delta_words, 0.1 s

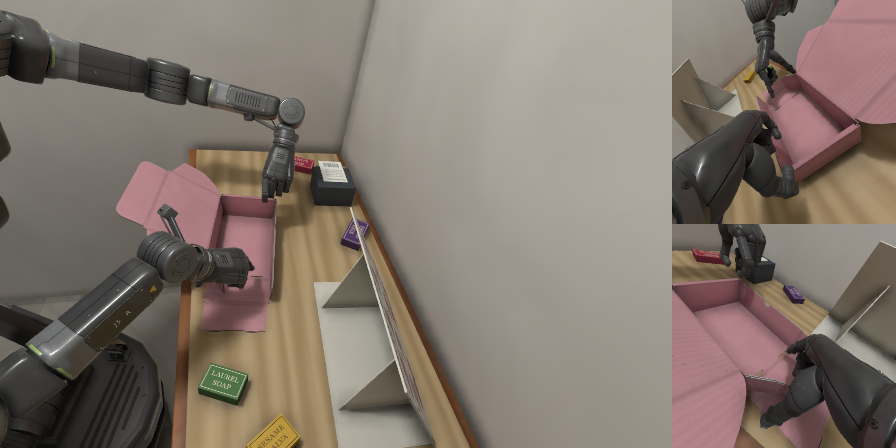R -123 654 531, -9 95 29, 87 -6 48, 72, tips 15 -12 123, 15 105 124, 6 44 74, -10 41 66, -21 39 60. L -73 610 781, -10 99 -4, 1 4 100, 27, tips 16 -18 107, 16 -76 108, 6 -44 74, -10 -40 66, -22 -40 59. Base. Camera 716, 12 65 75, 98 -19 0

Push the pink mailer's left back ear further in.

R right 1 up 1 away 1 tipaway 0 open 1t500500500i501500500m500500500r501500500l501500500 L up 3 near 1 cw 1 tipright 1 open 1t500501500i500500500m500500500r500500500l501501501 B500500500
